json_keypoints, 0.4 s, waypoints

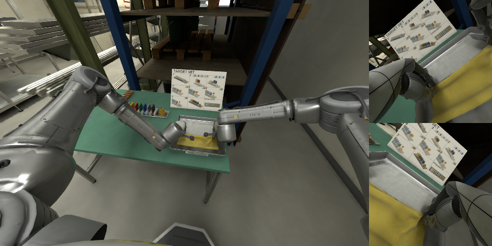R 662 -83 47, 18 1 -98, 98 2 18, 0, tips 17 39 134, 24 48 133, 8 50 134, -11 47 60. L 630 115 42, 17 0 -98, -98 -2 -17, 0, tips 19 -53 132, 25 -68 134, 7 -64 134, -11 -46 60. Base. Head 10 44. Camera 138 15 637, 70 13 -70, 18 -98 0
{"right": {"points": [641.1, -84.2, 165.2, 652.2, -83.7, 45.3, 671.9, -83.2, 48.8], "thumb": [16.6, 38.6, 133.7], "index": [23.6, 47.6, 133.4], "middle": [8.0, 49.9, 134.3], "ring": [-10.9, 46.6, 60.5]}, "left": {"points": [609.4, 115.0, 160.2, 620.4, 115.3, 40.2, 640.1, 115.7, 43.7], "thumb": [19.1, -52.8, 131.5], "index": [24.9, -68.3, 134.3], "middle": [7.0, -64.5, 134.0], "ring": [-10.7, -46.3, 60.4]}, "base": [0.0, 0.0, 0.000], "head": [0.176, 0.768]}

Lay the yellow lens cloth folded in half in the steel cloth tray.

{"right": {"points": [651.2, -84.4, 161.2, 665.7, -84.2, 41.6, 685.3, -83.8, 45.7], "thumb": [18.4, 57.3, 126.9], "index": [22.1, 42.0, 131.0], "middle": [5.7, 42.5, 130.4], "ring": [-10.9, 46.0, 60.6]}, "left": {"points": [620.1, 114.7, 155.4, 634.2, 115.6, 35.8, 653.8, 116.0, 39.8], "thumb": [19.1, -63.5, 127.4], "index": [24.1, -61.1, 132.2], "middle": [6.6, -58.4, 131.0], "ring": [-10.7, -46.3, 60.3]}, "base": [0.1, -0.1, 0.000], "head": [0.176, 0.771]}
